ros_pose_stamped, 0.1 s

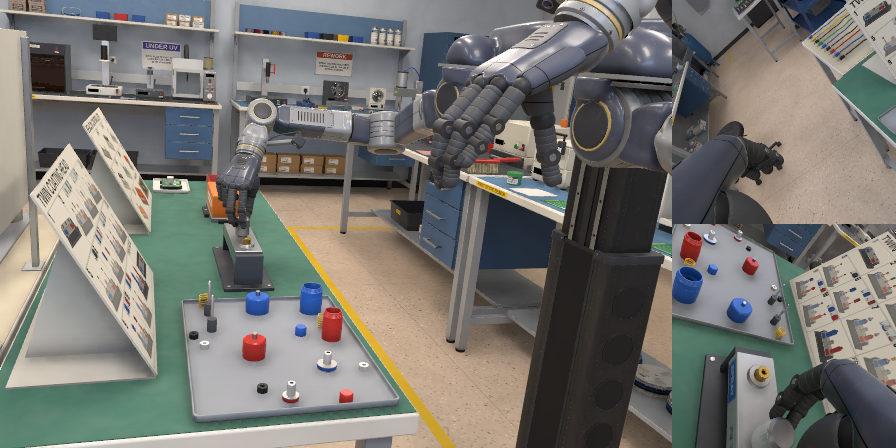R 478 -390 971, 0 0 -100, 52 85 0, 22, tips 14 28 124, 24 65 125, 6 65 125, -10 43 56, -22 41 51. L 360 380 1227, 0 0 -100, -100 0 0, 96, tips 15 12 123, 21 -106 124, 4 -106 125, -13 -107 122, -28 -104 102. Base. Camera 664 867 1314, -29 -92 -26, -96 28 8
right_pose: {position: {x: 0.4776, y: -0.3899, z: 0.9707}, orientation: {x: -0.270, y: -0.963, z: 0.002, w: 0.001}}
right_gripper: {position: 0.0220}
right_thumb: {thumb_x: 0.0142, thumb_y: 0.0276, thumb_z: 0.1239}
right_index: {index_x: 0.0244, index_y: 0.0646, index_z: 0.1249}
right_middle: {middle_x: 0.0058, middle_y: 0.0646, middle_z: 0.1246}
right_ring: {ring_x: -0.0097, ring_y: 0.0435, ring_z: 0.0556}
right_little: {little_x: -0.0217, little_y: 0.0414, little_z: 0.0507}
left_pose: {position: {x: 0.3603, y: 0.3796, z: 1.2268}, orientation: {x: 0.706, y: -0.709, z: -0.002, w: 0.000}}
left_gripper: {position: 0.0960}
left_thumb: {thumb_x: 0.0151, thumb_y: 0.0120, thumb_z: 0.1231}
left_index: {index_x: 0.0211, index_y: -0.1057, index_z: 0.1242}
left_middle: {middle_x: 0.0040, middle_y: -0.1062, middle_z: 0.1253}
left_ring: {ring_x: -0.0125, ring_y: -0.1069, ring_z: 0.1215}
left_little: {little_x: -0.0281, little_y: -0.1044, little_z: 0.1022}
base: {forward: 0.0000, left: 0.0000, turn_left: 0.000}

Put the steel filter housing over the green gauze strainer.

right_pose: {position: {x: 0.4775, y: -0.3897, z: 0.9701}, orientation: {x: -0.472, y: -0.881, z: 0.002, w: 0.002}}
right_gripper: {position: 0.0073}
right_thumb: {thumb_x: 0.0166, thumb_y: 0.0410, thumb_z: 0.1203}
right_index: {index_x: 0.0226, index_y: 0.0594, index_z: 0.1233}
right_middle: {middle_x: 0.0055, middle_y: 0.0585, middle_z: 0.1231}
right_ring: {ring_x: -0.0098, ring_y: 0.0437, ring_z: 0.0554}
right_little: {little_x: -0.0213, little_y: 0.0415, little_z: 0.0507}
left_pose: {position: {x: 0.3609, y: 0.3797, z: 1.2265}, orientation: {x: 0.706, y: -0.709, z: -0.002, w: 0.000}}
base: {forward: 0.0001, left: 0.0000, turn_left: 0.000}
